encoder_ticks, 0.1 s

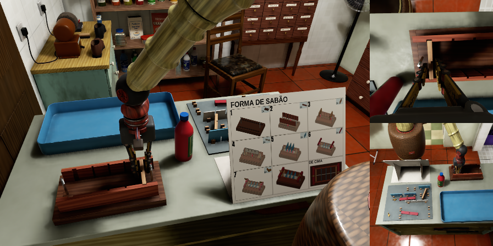R joints -35 28 55 58 1 39 48, 547 366 71, 0 1 -100, 22 97 1, 22. Torso joints 265. Base. Camera -14 502 678, 71 -35 -61, -44 -90 1
1648,2363,2669,2712,2055,2488,2590,22,265,0,0,2048

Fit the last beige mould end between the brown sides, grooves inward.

1649,2359,2670,2716,2055,2486,2589,22,265,0,0,2048
